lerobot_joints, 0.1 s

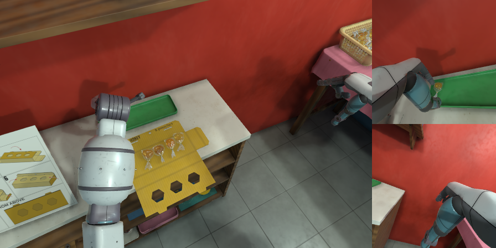R joints 27 64 33 142 47 -79 51, 593 -431 212, 42 5 -90, 88 -27 40, 83, tips 21 -14 152, 22 126 154, 8 54 93. L joints 97 25 -41 77 23 -81 45, 1010 205 83, 15 -1 -99, -95 -28 -14, 27, tips 21 -25 153, 22 -91 154, 8 -54 93. Torso joints 284. Base. Camera 397 222 782, 51 -29 -81, -51 -86 -1
{"right_j1.pos": 27.1, "right_j2.pos": 64.0, "right_j3.pos": 33.0, "right_j4.pos": 141.8, "right_j5.pos": 47.1, "right_j6.pos": -79.1, "right_j7.pos": 51.2, "right_grip.pos": 70, "right_thumb_x.pos": 21.4, "right_thumb_y.pos": -13.7, "right_thumb_z.pos": 151.9, "right_index_x.pos": 21.8, "right_index_y.pos": 125.6, "right_index_z.pos": 154.1, "right_middle_x.pos": 8.2, "right_middle_y.pos": 54.2, "right_middle_z.pos": 93.4, "left_j1.pos": 97.2, "left_j2.pos": 24.9, "left_j3.pos": -41.0, "left_j4.pos": 77.2, "left_j5.pos": 22.7, "left_j6.pos": -81.2, "left_j7.pos": 45.3, "left_grip.pos": 22, "left_thumb_x.pos": 21.4, "left_thumb_y.pos": -25.5, "left_thumb_z.pos": 152.9, "left_index_x.pos": 21.8, "left_index_y.pos": -90.8, "left_index_z.pos": 154.4, "left_middle_x.pos": 8.4, "left_middle_y.pos": -54.3, "left_middle_z.pos": 92.8, "t1.pos": 283.6, "forward.pos": 0.0, "left.pos": 0.0, "turn_left.pos": 0.0}

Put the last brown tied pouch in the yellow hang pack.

{"right_j1.pos": 27.1, "right_j2.pos": 63.9, "right_j3.pos": 33.0, "right_j4.pos": 141.7, "right_j5.pos": 47.1, "right_j6.pos": -79.0, "right_j7.pos": 51.2, "right_grip.pos": 70, "right_thumb_x.pos": 21.2, "right_thumb_y.pos": -13.5, "right_thumb_z.pos": 151.9, "right_index_x.pos": 21.6, "right_index_y.pos": 129.5, "right_index_z.pos": 152.5, "right_middle_x.pos": 8.2, "right_middle_y.pos": 54.2, "right_middle_z.pos": 93.2, "left_j1.pos": 99.5, "left_j2.pos": 21.0, "left_j3.pos": -39.8, "left_j4.pos": 70.2, "left_j5.pos": 17.9, "left_j6.pos": -84.8, "left_j7.pos": 54.0, "left_grip.pos": 23, "left_thumb_x.pos": 21.6, "left_thumb_y.pos": -26.1, "left_thumb_z.pos": 152.9, "left_index_x.pos": 21.9, "left_index_y.pos": -90.8, "left_index_z.pos": 154.4, "left_middle_x.pos": 8.4, "left_middle_y.pos": -54.4, "left_middle_z.pos": 93.0, "t1.pos": 283.6, "forward.pos": 0.1, "left.pos": 0.0, "turn_left.pos": 0.0}
